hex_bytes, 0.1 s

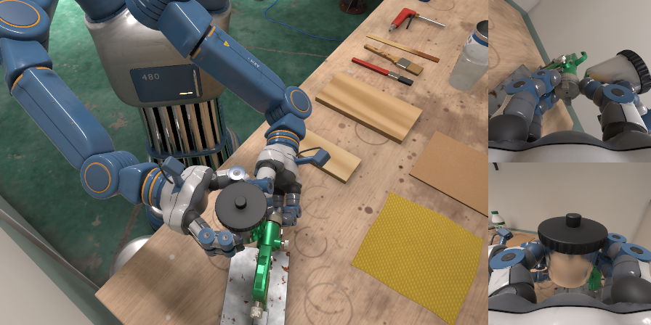R -11 469 233, 94 -5 -34, -34 5 -94, 59, tips 0 -39 116, 15 42 118, -15 42 118. L 43 525 263, -17 4 -98, -46 -89 4, 23, tips 0 23 115, 15 -20 116, -16 -25 117. Camera 687, -1 83 56, 100 1 0

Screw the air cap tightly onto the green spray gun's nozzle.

8008008008008008009DF800800800800800800800800800800800800800800800ED3800800800800800800800800800
